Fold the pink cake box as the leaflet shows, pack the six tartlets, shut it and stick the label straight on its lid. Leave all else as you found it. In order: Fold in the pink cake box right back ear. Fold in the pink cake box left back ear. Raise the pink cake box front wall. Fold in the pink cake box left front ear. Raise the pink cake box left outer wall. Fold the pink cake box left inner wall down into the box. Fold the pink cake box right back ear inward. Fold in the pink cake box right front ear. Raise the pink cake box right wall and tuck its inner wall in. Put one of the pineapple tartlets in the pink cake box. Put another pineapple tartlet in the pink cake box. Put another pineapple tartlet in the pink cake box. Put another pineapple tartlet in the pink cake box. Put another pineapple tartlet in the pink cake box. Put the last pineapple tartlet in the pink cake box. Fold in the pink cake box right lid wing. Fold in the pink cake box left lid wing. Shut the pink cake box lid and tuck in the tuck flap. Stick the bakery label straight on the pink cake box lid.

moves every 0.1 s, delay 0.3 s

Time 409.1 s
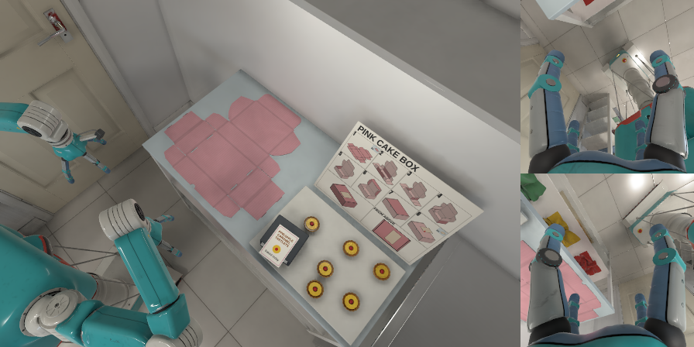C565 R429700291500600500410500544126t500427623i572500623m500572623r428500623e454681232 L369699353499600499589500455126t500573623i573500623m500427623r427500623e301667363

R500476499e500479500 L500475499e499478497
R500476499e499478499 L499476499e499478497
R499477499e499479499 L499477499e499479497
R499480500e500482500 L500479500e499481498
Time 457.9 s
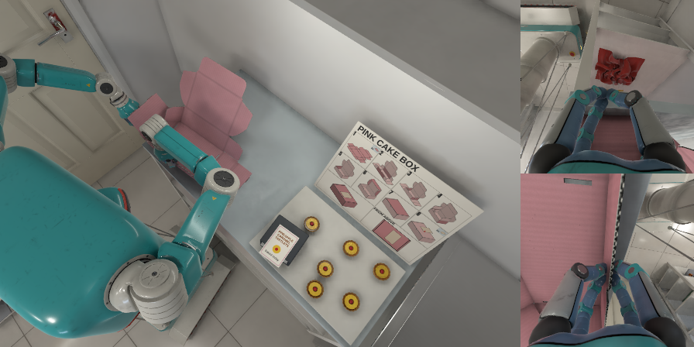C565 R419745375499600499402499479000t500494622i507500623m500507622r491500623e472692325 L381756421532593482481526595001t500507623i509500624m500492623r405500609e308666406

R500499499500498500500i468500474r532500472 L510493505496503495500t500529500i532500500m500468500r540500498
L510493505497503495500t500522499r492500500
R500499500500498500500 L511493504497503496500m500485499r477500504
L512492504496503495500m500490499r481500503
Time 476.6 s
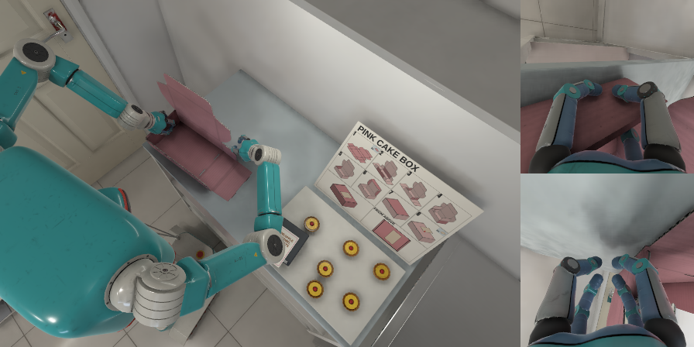C565 R480746390453567557412467465021t500483624i516500624m500517623r484500624e503709287 L410751418532585542481462591010t500518620i518500622m500494622r494500621e339658410

R476494484490503490500t500514493i481500489m500482490 Li469498479r528498476
R474493488490502490500t500508496i488500493m500489494r512500493 Li469498479r528498476
R472494491489503490500t500494504i508500505m500507505r492500504 Li469497479r528498476
R470494496489504489500m500508505 Li469497479r528497476
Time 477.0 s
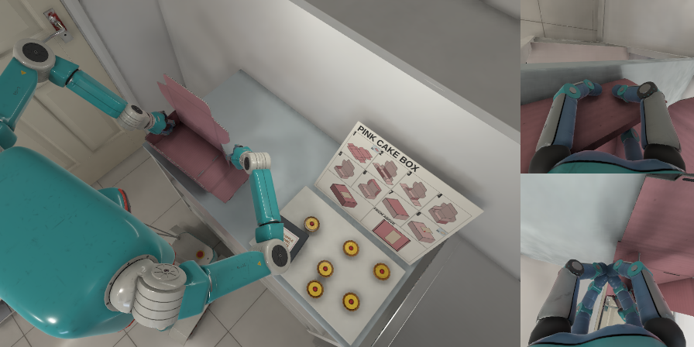C565 R473744381463578551408474472001t500492619i506500618m500507618r495500619e506708282 L410751418532585542481462591010t500518620i518500622m500494622r494500621e339658410

R469494502487503488500m500509506 Li469497479r528497476
R470494508486503487500m500508504 Li469497479r528497476
R473494513489503487500r498500501 Li468497478r528497476
R476495517493503489500m500501500 Li469497479r528497476
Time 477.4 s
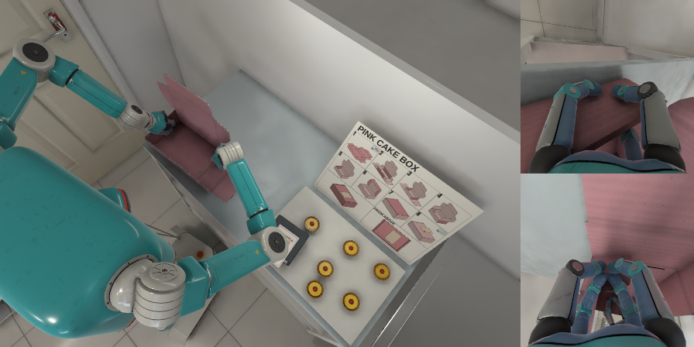C565 R461743378479591537403486480012t500487623i512500623m500512623r488500622e503705293 L410751418532585542481462591010t500518620i518500622m500494622r494500621e339658410

R480497520497502491500m500498498r498500501 Li469497478r529497475
R484497523500501492500m500497498 Li469497478r529497475
R489497525502500494500r498500501 Li469497478r529497475
R494498526503500495500r497500501 Li469497478r529497475
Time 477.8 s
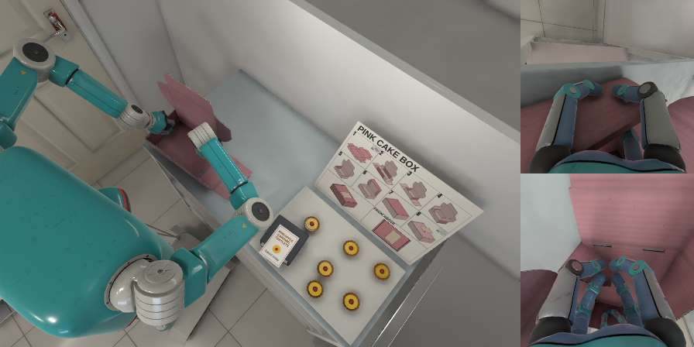C565 R451742385497596527401501485016t500486623i513500623m500516625r488500623e492700310 L410751418532585542480462591010t500518620i518500622m500494622r494500621e339658410

R497499518503500496500m500499500 Li469496478r529497475
Li469496478r529497475
Li469496478r529497475
R501496498r498500501 Li469496478r529497475
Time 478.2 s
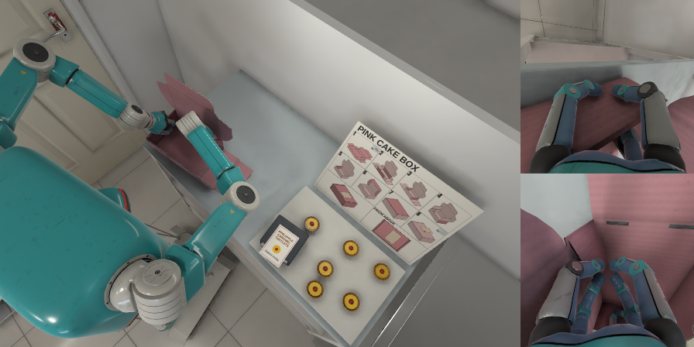C565 R448742396505595530402510485015t500486623i513500623m500514623r487500623e484696318 L410751418532585542480462590010t500518620i518500622m500494622r494500621e339658410

R502485487499500503500 Li469496478r529497475
R503472473497500505500 Li469496478r529496475
R501473462497500506500 Lt500486492i469496478r529496475
R497483456499499507500r501500500 Li469496478r528496475
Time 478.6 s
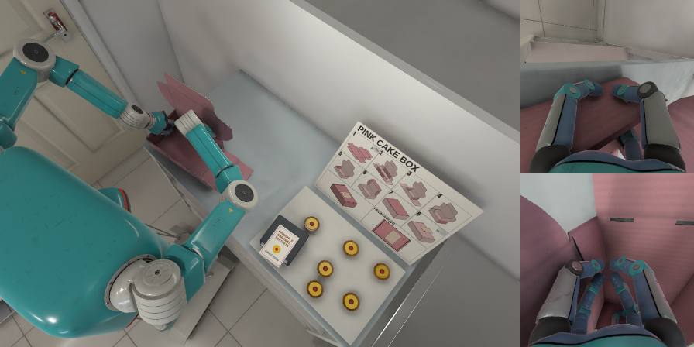C565 R448740394504595530401508485014t500486623i513500623m500514623r485500624e486696317 L410751418532585542480462591010t500518620i518500622m500494622r494500621e339658410

R494492452501499508500r502500499 Li469496478m499529474r528496475
R492497450502499508500 Li469496478m499529474r529496475
R491499449503499508500 Li469496478m499529474r528496475
R491499449503498508500 Li469496478m499529474r528496476
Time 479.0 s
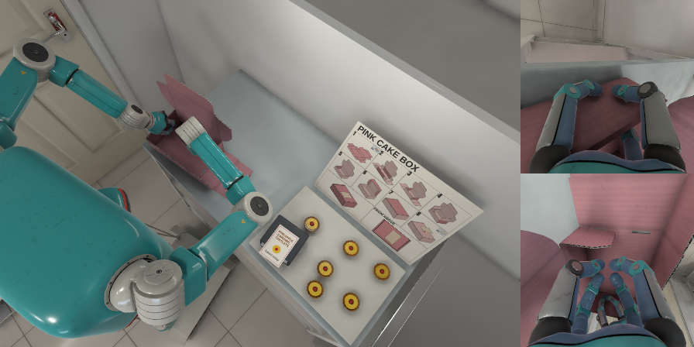C565 R448732375494596528401498484014t500486623i513500623m500514623r485500624e496700306 L410751418532585542480462591010t500518620i518500622m500494622r494500621e339658410

R491501451502498507500 Li469496478m499529474r528496475
R492505455502499506500 Li469496478m499529474r529496475
R494519469501499505500 Li469496478m499529474r528496475
R498534485e496517470 Li469496478m499529474r528496476
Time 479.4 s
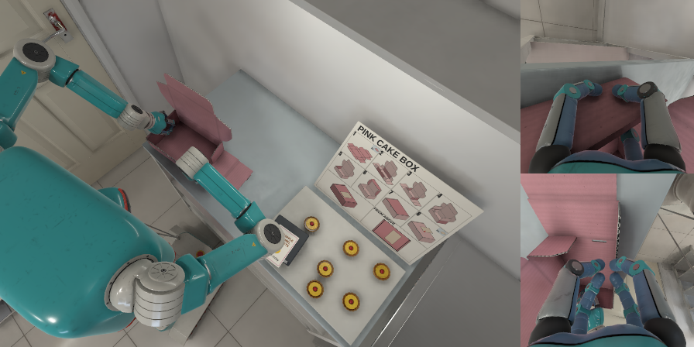C565 R444733353482593532403488481014t500486623i513500623m500514623r486500623e503707289 L410751418532585542480462591010t500518620i518500622m500494622r494500621e339658410

R508526501 Lt500486493i469496478m499529474r528496476
R517508512 Li469495478m499529474r528496476
R521498518499500499500 Li469495478m499529474r528496475
R521496520497500499500 Li469495478m499529474r529496475
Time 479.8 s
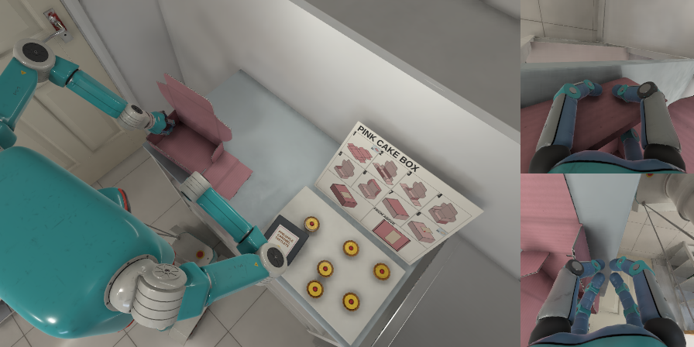C565 R444744346477592533403483481014t500486623i513500623m500514623r486500623e504713277 L410751418532585542480462590010t500518620i518500622m500494622r494500621e339658410

R517496523494501499500 Li469495479m499529474r529496475
R512496525492501499500 Li470495479m499530474r529496475
R507497527491500499500r497500501 Li470495479m499530474r529496475
R501497529491500499500 Li470495479m499530474r529496475
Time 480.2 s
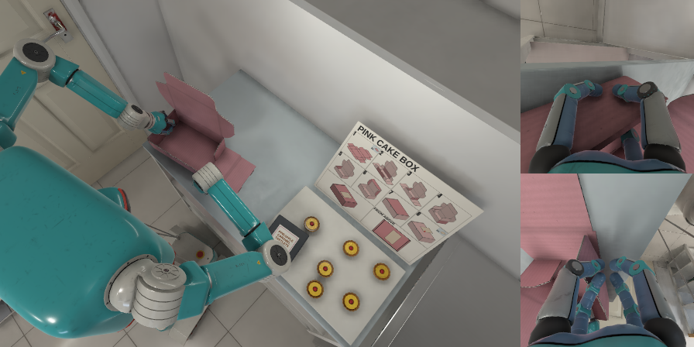C565 R452743354479593528403483482014t500486623i513500623m500514623r489500622e506708282 L410751418532585543480462590011t500518621i517500622m500494622r494500621e339658410

R493497528491501499500r496500502 Li470495479m499530473r529495474
R485497525491500499500r495500502 Li471495479m499530473r529495474
R479497521492500499500r497500501 Li470495479m499530474r529495475
R475497517493500499500r501500500 Lt500487493i470495479m499530474r528495476
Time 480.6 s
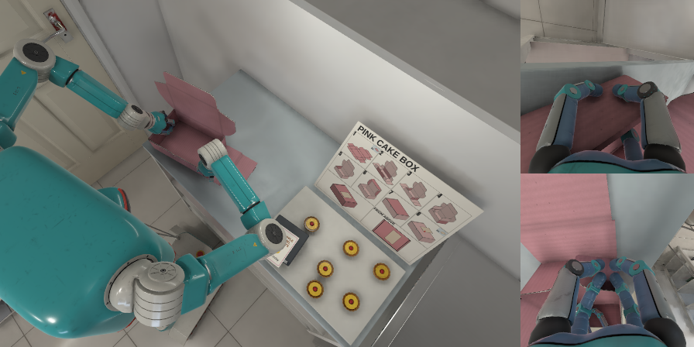C565 R453742367480597515403483485013t500486623i513500623m500513623r487500623e501703297 L409751418531585543479462590011t500518621i517500622m500494622r494500621e339658410

R473498512495500499500m500502501r501500500 Li470495479m499530474r528495476
R472498507496500499500m500503501 Li470495479m499530474r528495476
R471498502497500499500 Li470495479m499530474r528495476
R471498498497500499500 Li470495479m499530473r528495476
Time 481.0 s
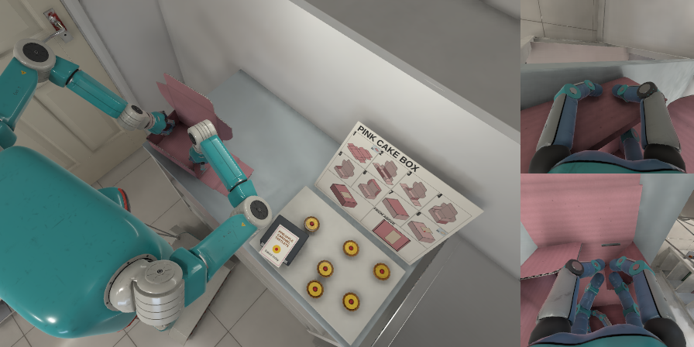C565 R443742374481598505403482486012t500486623i513500623m500512623r486500624e491700310 L410751418532585542481462590011t500518621i517500622m500494622r494500621e339658410

R480498498 Li470495479m499530473r528495476
Rm500501500 Li470495478m499530473r528495476
Rm500499500 Li470494478m499530473r528495476
Ri501500500 Li470494478m499530473r528495476
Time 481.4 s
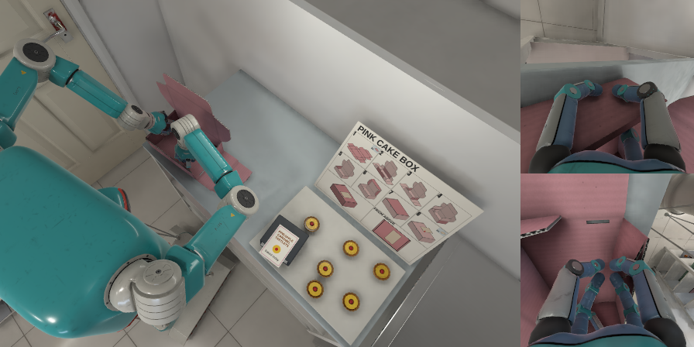C565 R432742375483599500402483487015t500486623i513500623m500514624r486500624e483699316 L410751418532585542481462591010t500518621i518500622m500494622r494500621e339658410

Li470494478m499530473r528495475
Li470494478m499530473r528495475
Li470494478m499530473r528495475
Li470494478m499530473r528495476
R500497498t500498500i503500501m500502500r499500500 Li470494478m499530473r528494475
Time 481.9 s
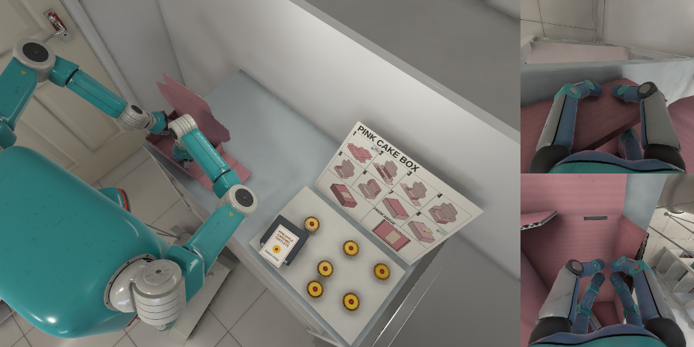C565 R432742375483598500402483487014t500486623i513500623m500514624r486500624e483699316 L410751418532585542481462591010t500518621i518500622m500494622r494500621e339658410

R510486497505500500500t500490500i513500500m500511500r490500500 Li470494478m499530473r528494475
R524473494510500500500t500482500i525500499m500519500r482500500 Lt500488494i470494479m499530474r528494476
R535474490511501502500t500476500i532500498m500526500r475500500 Li470494479m499530474r528494476
R540484488510501505500t500476500i530500499m500526500r474500500 Li470494479m499530473r528494476
R543494486508500506500i516500500 Li470494479m499530473r528494476
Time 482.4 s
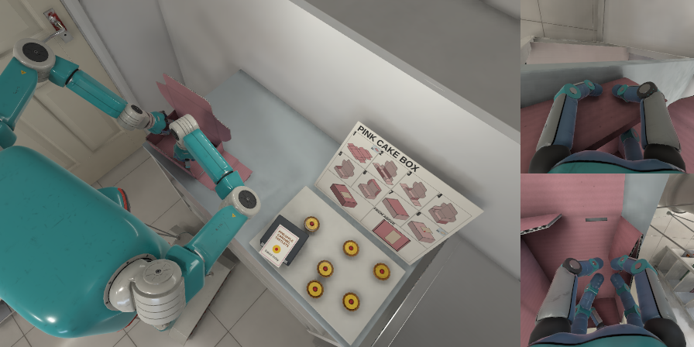C565 R437736374483598508402484486030t500478624i522500623m500521623r479500624e489699312 L410751418532585542481462591010t500518621i518500622m500494622r494500621e339658410

R545499484507500507500i506500500m500510499e529509457 Li470494479m499530473r528494476
R546501483506500508500i499500500e524509455 Li470494479m499530473r528494476
R546502482506500508500i499500501 Li470494479m499530473r528494476
R545505481506500509500 Li470494479m499530473r528494476
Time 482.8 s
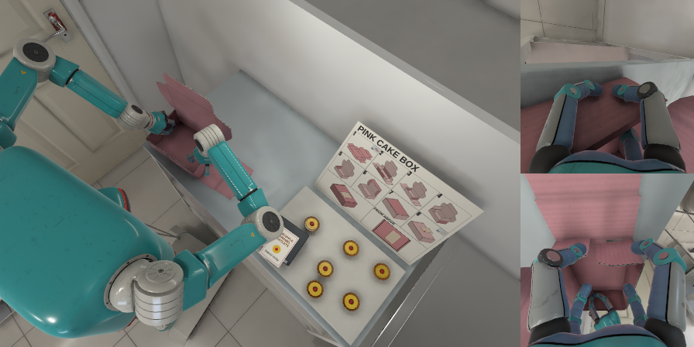C565 R456733368474594521404477484077t500455624i548500622m500545624r455500624e504701296 L410751418532585542480462590011t500518621i518500622m500494622r494500621e339658410

R543509480507500509500 Li470493479m499530473r528494476
R540515478508500509500 Li470493479m499530473r528494476
R537520475508500510500 Li470493479m499530473r528494476
R535523474508500510500 Li470493479m498530473r528494476
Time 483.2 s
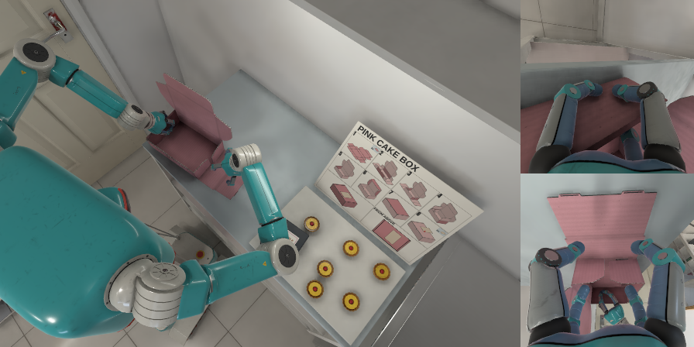C565 R476735361461587530408465481079t500454624i547500623m500547623r453500624e512703275 L410751418532585542480462590011t500518621i518500622m500494622r494500621e339658410

R534523475507500510500 Lt500489494i470493479m498530473r528494476
R523515483505500507500 Li470493479m498530473r528494476
R508504493 Li470493479m498530473r528494476
Li470493479m498530473r528494476
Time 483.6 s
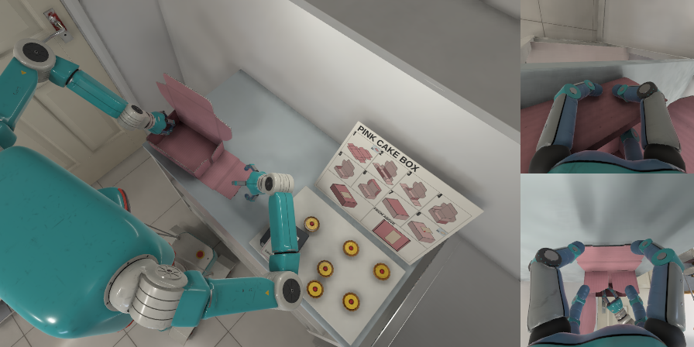C565 R492745351448576539415454476079t500454624i547500623m500547623r453500624e513707257 L410751418532585542480462590011t500518621i518500622m500494622r494500621e339658410

Li470493479m498530473r528493476
Li470493479m498530473r528493476
R500498501500499500500 L498498500498500497500i470493479m498530473r528493476
R500499504 L497498501495500493500i470493479m498530473r528493476
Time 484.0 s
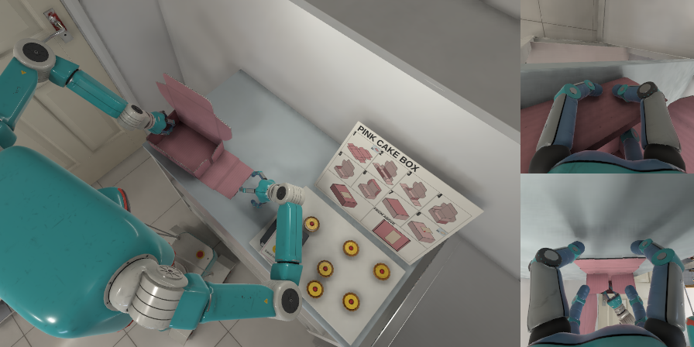C565 R494747349446574541416452475079t500454624i547500623m500547623r453500624e512708255 L410751418532585542480462590011t500518621i518500622m500494622r494500621e339658410

R500499505500499500500 L497497501494500492500i470493479m498530473r528493476e473509501
R500498504 L497497501494501492500i470493479m498530473r528493476e472516499
R500498504500498500500e499502507 L497497501494500491500i470493479m498530473r528493476
R501498505 L497497502495500491500t500489495i470493479m498530473r528493476
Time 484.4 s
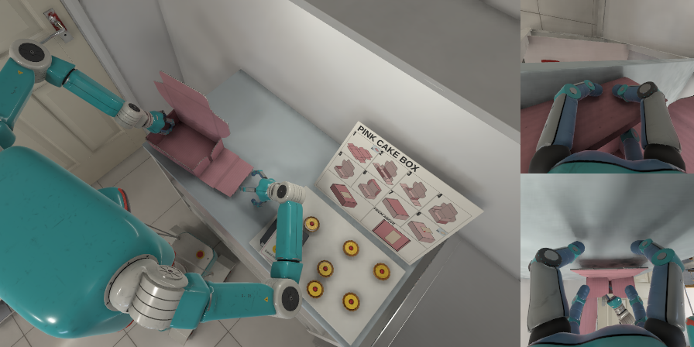C565 R494747351446574540416452474079t500454624i547500623m500547623r453500624e512708257 L409751419538584538478469592011t500518621i518500622m500494622r494500621e333661410

R501499503 L498498500496500494500i470493479m498530473r528493476
L499497500i470492479m498530473r528493476
Li470492479m498530473r529493475
Li470492479m498530473r528493475
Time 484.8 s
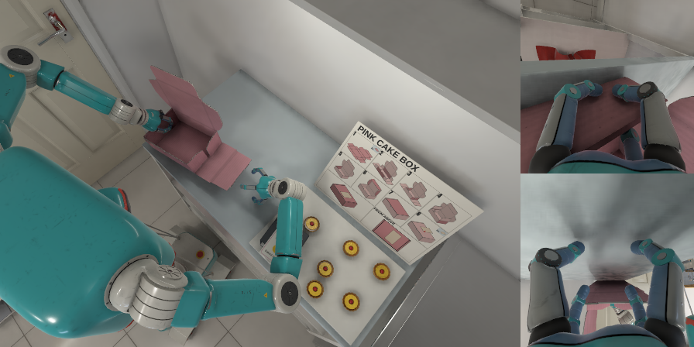C565 R494747353445574539416452473079t500454624i547500623m500547623r453500624e512708260 L408751419547582531475478594011t500518621i518500622m500494622r494500621e324664409

R499498500 Li470492479m498530473r528493476
R493499504 Li470492479m498530473r528493476
R484499510 Lt500490495i470492479m498530473r528493476
R480499514 Li470492479m498530473r528493475
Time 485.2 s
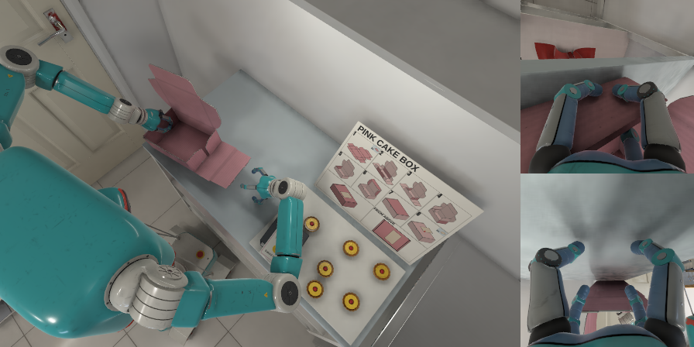C565 R494747353445574539416452473079t500454624i547500623m500547623r453500624e512708260 L408751419548582531475479594011t500518621i518500622m500494622r494500621e324664409

R479498515 Li470492479m498530473r528493475
R479497514 Li470492479m498530473r528493475
R480496514 Li470492479m498530473r529493475
R480496514 Li470492479m498530473r528493476
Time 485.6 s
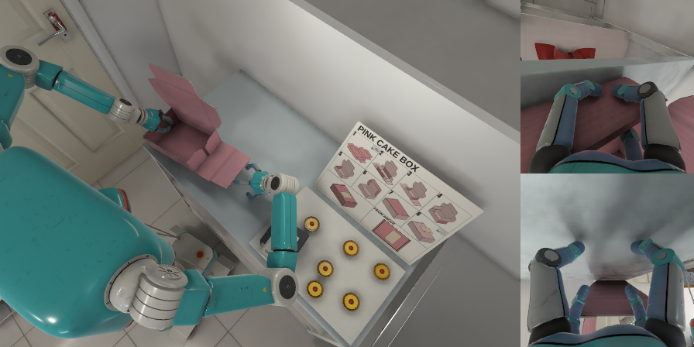C565 R487747358445574539416452473079t500454624i547500623m500547623r453500624e510710264 L408751419548582531475479594011t500518621i518500622m500494622r494500621e324664409

R479496514 Li470492479m498530473r529493474
R480496514 Li470492479m498530473r529493474
R481496513 L500498499501500501500i470492479m498530473r529493474
R486495509 L502497497502501502500i470492479m498530473r529493474
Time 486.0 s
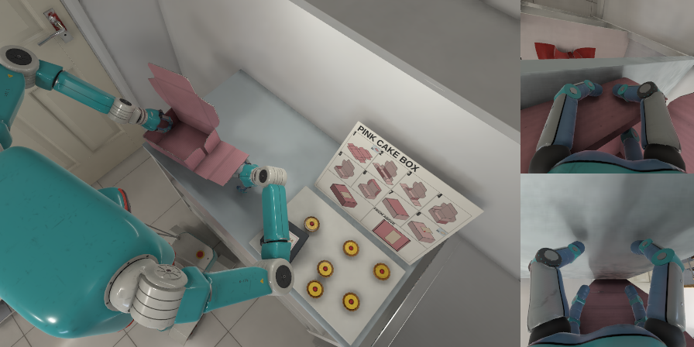C565 R478746365445574539416452473079t500454624i547500623m500547623r453500624e507711271 L408751419548582531475479594011t500519621i518500622m500494622r494500621e324664409

R490495505 L506496495503501503500i470492479m498530473r529493475
R495496502 L503498497504500505500i471492479m498530473r529493474
R497497501 L502498498504500506500i471492479m498530473r529493475
R497498502 L502498498505500506500t500486492i471489479m498530473r527500476
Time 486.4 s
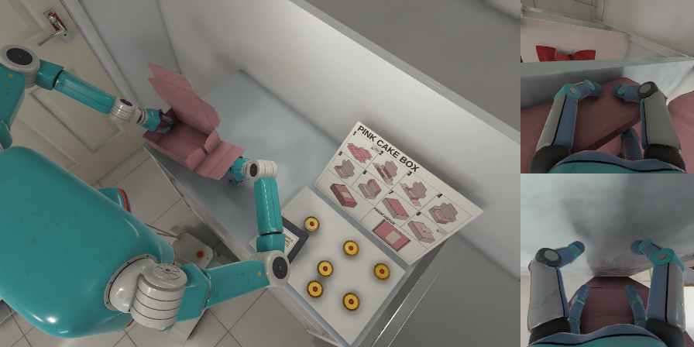C565 R472745369445574539417452473079t500454624i547500623m500547623r453500624e506712275 L408751419545583533476476594012t500519621i518500622m500494622r494500621e326664409

R496498502 L502498497505500506500i471489479m498530473
R495497502501500501500r500500499 L501499497505501507500i471489479m498530473
R495494503502500502500 L501499497505501507500i471489479m498530473
R494490505502500502500 L501499498504500505500i471489479m498530473
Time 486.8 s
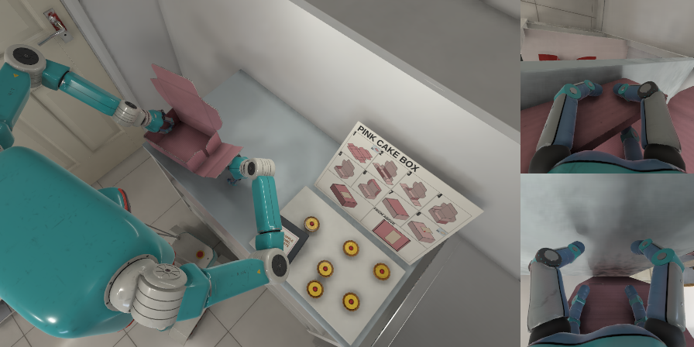C565 R471745370445574539417452473079t500454624i547500623m500547623r453500624e505712276 L409751419538584538477468592012t500520621i517500622m500494622r494500621e331664410

R492484506 L501499499502500503500i471489479m498530473
R490481507501500501500r497500500 Li471489479m498530473
R489481507502500502500 Li471489479m498530473
R487484508503500503500r496500500 Lt500485492i471488479m498530474r527502477
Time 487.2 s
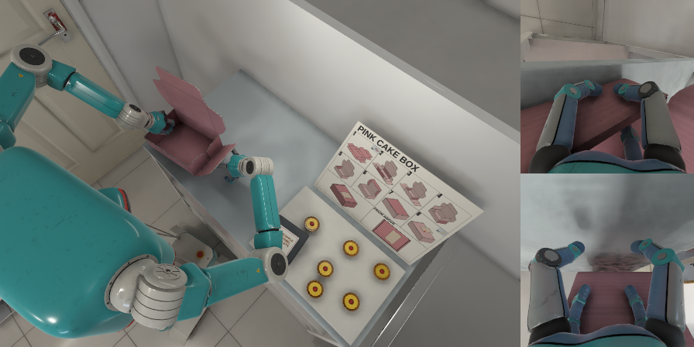C565 R468742372443571541418450472079t500454624i547500623m500546623r456500623e505712278 L410751418533585541480464591012t500520621i518500622m500494622r494500621e334663410

R485486510503500504500 Li471488479m498530474r527502477
R483491511504500505500 Li471488479m498530474r528502477
R483497511504500505500 Li471488479m497530474r528502476
R484500510r497500501 Li471488479m497530474r528502476
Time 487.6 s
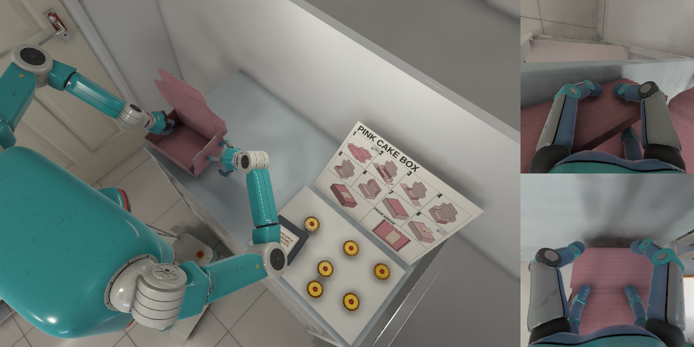C565 R462735376440567543420448470079t500454624i547500623m500546623r454500623e503712281 L410751418533585542480463591012t500519621i518500622m500494622r494500621e334663410

R485501509500500500500m500501501 Li471488479m497530474r528502476
R485501509498500497500 Lt500486493i471488480m498530474
R488502507496500495500m500502501 Li471488479m497530474r528502476
R491501505495500493500m500502501r500500499 Li471488479m497530474r528502476
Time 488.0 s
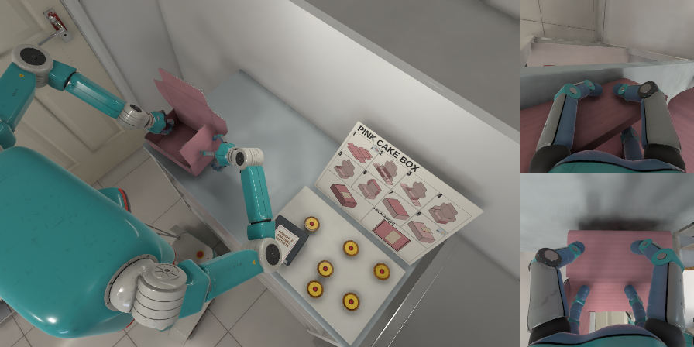C565 R456734380437563545423445468078t500454624i547500623m500545623r452500623e500714285 L409752418532585542480463591011t500519621i518500622m500494622r494500621e335664410

R494502503493500490500r501500500 Li471488479m497530474r528502476
R496501502492500489500 Li471488479m497530474r528502476
R496501502492500489500m500501500r502500500 Li471487479m497530474r528502476
R496502502492500488500 Li471487479m497530474r528502475
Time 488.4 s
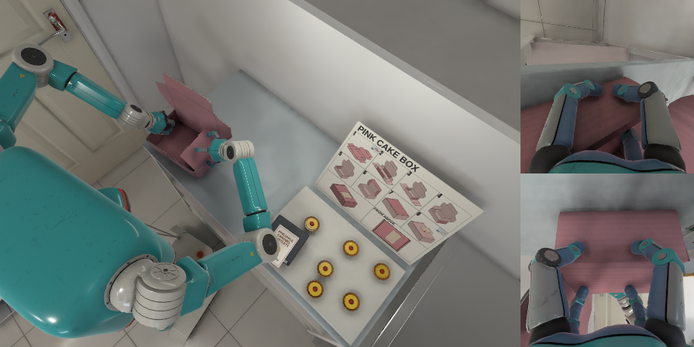C565 R452736383444572540417451472079t500454624i547500623m500547624r451500623e499710291 L409752418532585542481462591011t500518621i518500622m500494622r494500621e335663410

R497502501492500489500 Li471487479m497530474r528502475
R498501500495500493500 Li471487479m497530474r528502475
R499500499498500497500i499500500 Li471487479m497530474r529501475
Rt500499499r501500500 Li471487479m497530474r529501475
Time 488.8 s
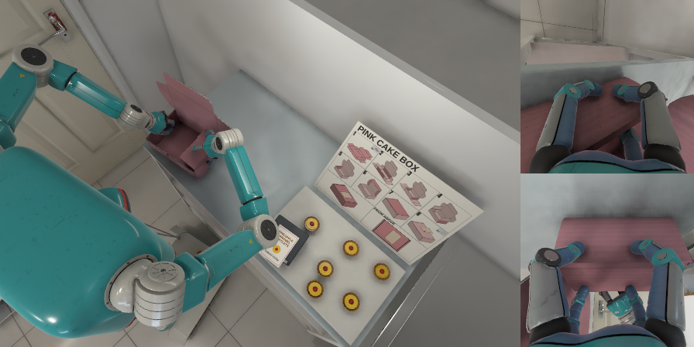C565 R451737384457585531410462477080t500454624i547500623m500547623r452500623e498705299 L409752418532585542481462591011t500518621i518500622m500494622r494500621e335663410

Li471487479m497530474r529501475
R499499499500500499500t500502500i498500500m500498500r503500500 Li471487479m497530474r529501474
R500503499497500496500t500511500i500500499m500490500r511500500 Li471487479m497530474r529501474
R500507499493500491500t500512500m500488500r512500500 Li471487479m497530474r529501474
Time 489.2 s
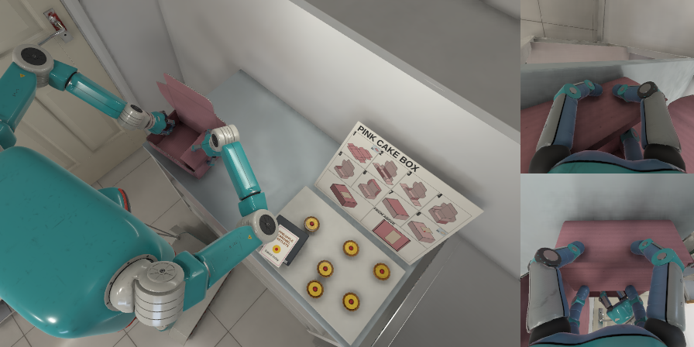C565 R452737384459586530409464478081t500453623i547500623m500548623r453500623e498704300 L410751418532585542481462591011t500518621i518500622m500494622r494500621e335663410

R499509500492500488500t500499500i501500500r512500500 Lt499488494i471487479m497530474r529501474
R498510500491500488500m500488500r512500500 Li471487480m497529474r529501474
R499509499492500489500m500487500r512500500 Li471487479m497529474r529501473
R499509498493500490500m500487499r512500500 Li471487480m497529474r529501473
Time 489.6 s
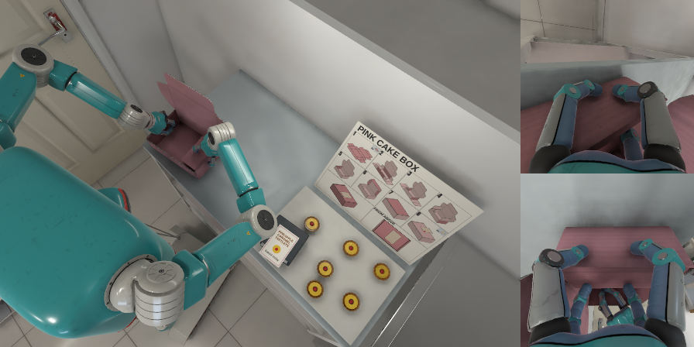C565 R452740383469592523406473480066t500460623i547500623m500540624r461500623e496701305 L410751418532585542481462591011t500518621i518500622m500494622r494500621e335663410

R500509498493500491500r510500500 Li471487480m497529474r529501473
R501507499494500492500t500508499i490500499m500492497r508500497 Li471487480m497529474
R501507499495500493500 Li471487480m497529474
R501506498495500493500r504500497 Li471487480m497529474
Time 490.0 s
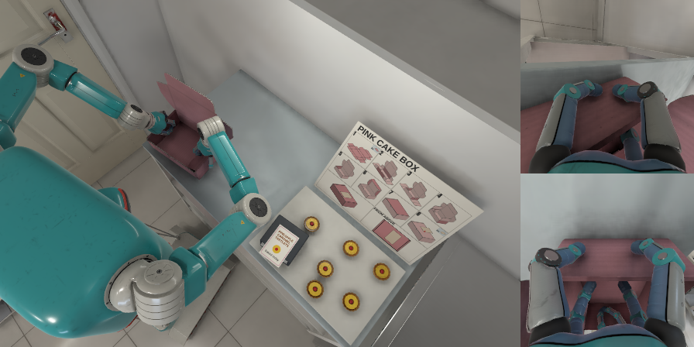C565 R452745383483598512403485482060t500455623i547500623m500529624r471500624e492698311 L410751418532585542481462591011t500518621i518500622m500494622r494500621e335663410

R501505498496500494500t500502500i496500500m500498499r502500499 Li471487480m497529474
R501503498497500496500 Li471487480m497529474r530500472
R502502498498500497500 Li471487480m497529474
R502502498498500497500t500501500i498500500m500498499r502500499 Li472487480m497529474
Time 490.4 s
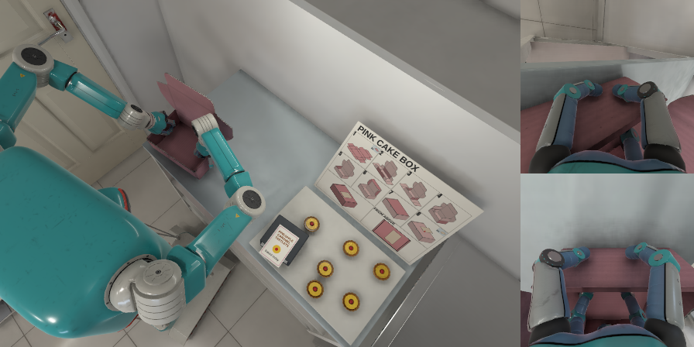C565 R452748383493600505402494483048t500463622i538500622m500525621r475500621e488697315 L410751418532585542481462591011t500518621i518500622m500494622r494500621e335663410

R501502498498500497500t500502500i497500500m500496499r504500499 Li472487480m497529474
R500502499498500497500t500503499i495500499m500495498r505500498 Li472487480m497529474
R501501498498500498500t500504499i495500499m500494498r506500498 Li472487481m497529475
R503501497t500504499i495500499m500494498r506500498 Li472487481m497529475
